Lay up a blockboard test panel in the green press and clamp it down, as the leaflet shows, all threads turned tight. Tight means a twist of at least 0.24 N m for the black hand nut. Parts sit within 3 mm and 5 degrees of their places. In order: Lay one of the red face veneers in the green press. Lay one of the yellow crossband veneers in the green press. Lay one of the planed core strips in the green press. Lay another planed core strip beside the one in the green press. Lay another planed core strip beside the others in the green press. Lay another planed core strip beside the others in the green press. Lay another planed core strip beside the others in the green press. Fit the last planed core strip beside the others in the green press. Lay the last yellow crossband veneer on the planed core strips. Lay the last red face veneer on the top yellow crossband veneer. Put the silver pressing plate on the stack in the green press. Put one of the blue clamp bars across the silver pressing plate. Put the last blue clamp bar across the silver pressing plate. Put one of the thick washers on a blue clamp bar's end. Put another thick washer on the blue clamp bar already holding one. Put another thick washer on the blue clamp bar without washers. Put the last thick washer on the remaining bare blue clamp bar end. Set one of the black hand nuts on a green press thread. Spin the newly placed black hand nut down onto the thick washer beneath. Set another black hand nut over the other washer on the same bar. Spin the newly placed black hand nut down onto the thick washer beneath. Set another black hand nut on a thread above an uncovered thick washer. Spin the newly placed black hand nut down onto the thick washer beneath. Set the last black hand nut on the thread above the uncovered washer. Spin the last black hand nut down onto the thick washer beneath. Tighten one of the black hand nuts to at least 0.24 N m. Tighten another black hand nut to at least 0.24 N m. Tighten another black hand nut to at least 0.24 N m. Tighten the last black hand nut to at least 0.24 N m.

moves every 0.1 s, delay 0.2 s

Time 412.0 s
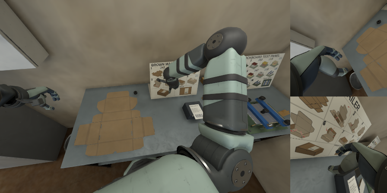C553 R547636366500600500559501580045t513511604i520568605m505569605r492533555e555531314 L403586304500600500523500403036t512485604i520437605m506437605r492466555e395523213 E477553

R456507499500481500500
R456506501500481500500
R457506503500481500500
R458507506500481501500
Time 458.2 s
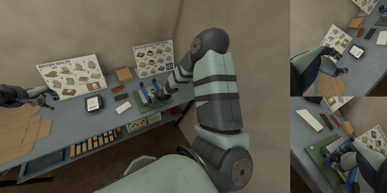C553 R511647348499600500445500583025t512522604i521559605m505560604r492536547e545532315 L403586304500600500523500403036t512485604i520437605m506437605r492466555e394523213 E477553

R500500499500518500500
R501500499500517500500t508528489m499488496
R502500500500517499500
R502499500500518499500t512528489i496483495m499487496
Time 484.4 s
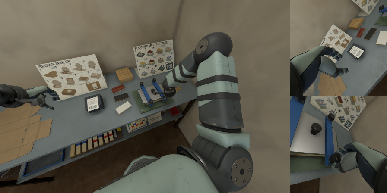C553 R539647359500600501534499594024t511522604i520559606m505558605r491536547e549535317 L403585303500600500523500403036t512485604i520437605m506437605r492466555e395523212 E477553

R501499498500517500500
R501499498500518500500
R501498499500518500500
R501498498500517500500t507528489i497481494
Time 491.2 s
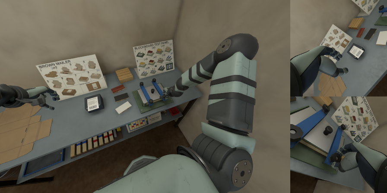C553 R539647359499600500491500600025t513523604i520561605m504560605r491534550e565535315 L403586304500600500523500403036t512485604i520437605m506437605r492466555e394523213 E477553

R501499500500519499500t505527489
R501499500500519500500t507528488i498487496m500487495
R501499500501518500500r500501499
R501499500501518500500t510528488
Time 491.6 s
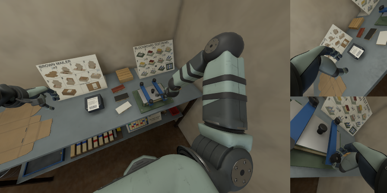C553 R539647359499600499517501599024t509524604i520560605m504559605r491535547e556535317 L403586304500600500523500403036t512485604i520437605m506437605r492466555e395523213 E477553

R501498500500519500500
R502498500500519499500
R502498499500516499500
R501498500500512500500t512528488i497487497m500488496
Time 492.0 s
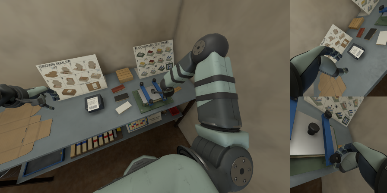C553 R539647359499600500543501590023t508524603i521560604m505559605r491536547e548536318 L403586304500600500523500403036t512485604i520437605m506437605r492466555e395523213 E477553

R501498500500508500500
R501498500500506500500
R502498500500506500500
R501498500500507500500t512529487
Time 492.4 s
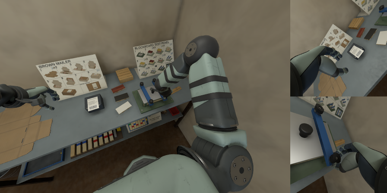C553 R539647359499600500558501581023t508524604i520560605m505559605r491536546e543537318 L403586303500600500523500403036t512485604i520437605m506437605r492466555e395523213 E477553

R501498500500507500500
R501498500500506500500
R501498500500506500500t513529487
R501498500500507500500
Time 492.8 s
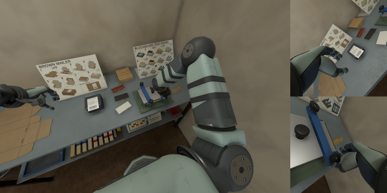C553 R539647359499600500566501575023t509524604i520560605m505559605r491536546e541538319 L403586304500600500523500403036t512485604i520437605m506437605r492466555e395523213 E477553

R501498500500507500500
R501498500500506500500
R501498500500506500500
R501498500500507500500
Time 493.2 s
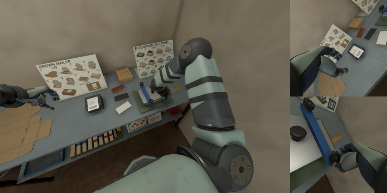C553 R539647359499600500572501569023t510524604i520560605m505558605r491536546e540539319 L403586304500600500523500403036t512485604i520437605m506437605r492466555e395523213 E477553

R501498500500507500500
R501498500500506500500
R501498500500506500500t513529487i497485496
R501498500500507500500
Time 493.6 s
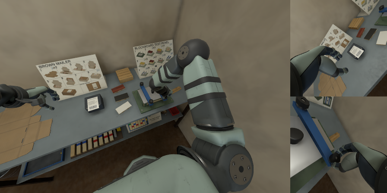C553 R539648359499600500578501562023t510524604i520560605m505558605r491536546e538540319 L403586304500600500523500403036t512485604i520437605m506437605r492466555e395523213 E477553

R501498501500509500500
R501498501500514500500
R501498500500515500500
R501498501500511500500
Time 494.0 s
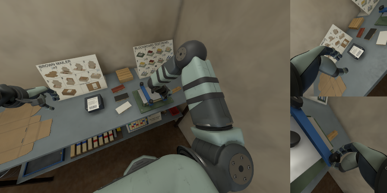C553 R539648359500600500584500554023t511523604i520560605m505558605r491536546e537541319 L403586304500600500523500403036t512485604i520437605m506437605r492466555e395523213 E477553

R501498501500508500500
R501498500500507501500
R501498500500507501500
R501498501500507500500
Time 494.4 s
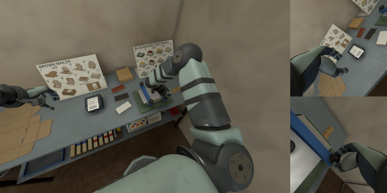C553 R539648359500600500592500539023t512523604i520560605m505558605r491536546e535543320 L403586304500600500523500403036t512485604i520437605m506437605r492466555e395523213 E477553

R501498500500509500500
R501498500500514500500
R501498501500517500500
R501498500500518500500
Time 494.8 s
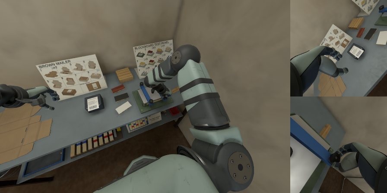C553 R539648359499600500596501529023t512523604i520561605m505558605r491536546e534545321 L403586304500600500523500403036t512485604i520437605m506437605r492466555e395523213 E477553

R501498500500517501500
R502498500500512501500t513530486m500490496
R502498500500508500500
R502498500500507500500
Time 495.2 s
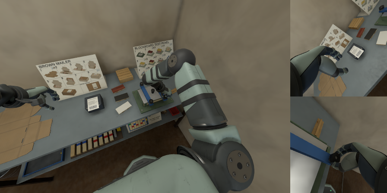C553 R539648359499600500600501504023t512523604i520561605m505558605r491536546e533548321 L403586303500600500523500403036t512485604i520437605m506437605r492466555e395523213 E477553

R502498500500507500500
R502498500500507500500
R502498500500505500500
R502498500500503501500
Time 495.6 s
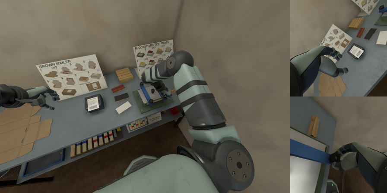C553 R539648359500600500600500494024t512523604i520561605m505558605r491536546e532550322 L403586303500600500523500403036t512485604i520437605m506437605r492466555e395523213 E477553

hold
R502498500500501500500
hold
hold
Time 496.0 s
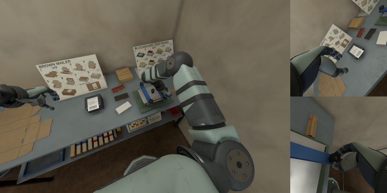C553 R539648359499600500599501489024t512523604i520561605m505558605r491536546e532551322 L403586303500600500523500403036t512485604i520437605m506437605r492466555e395523213 E477553

R502498500500505500500
R502498500500510500500
R502498500500512501500e493506500
R502498500500511501500
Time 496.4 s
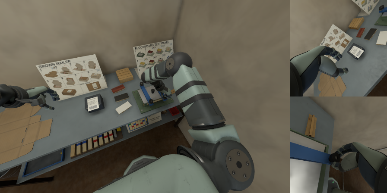C553 R539648359500600500599500487024t512523604i520561605m505558605r491536546e531552322 L403586303500600500523500403036t512485604i520437605m506437605r492466555e395523213 E477553

R502498500500507500500
hold
Rt516530486i497484495
hold
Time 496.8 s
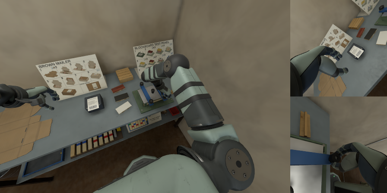C553 R539647359500600500596500474023t510524604i520561605m506558605r491536546e529553322 L403586303500600500523500403036t512485604i520437605m506437605r492466555e395523213 E477553

Rt511523492i498487497m499492498
R502497500t505508498i499496499m500497499
R502497500500500501500t500499500i500501500m500501500
R502497500500498501500
R502498500500498500500t501500500i500501500m500501500
R502499499500498500500t501500500i500501500m500501500
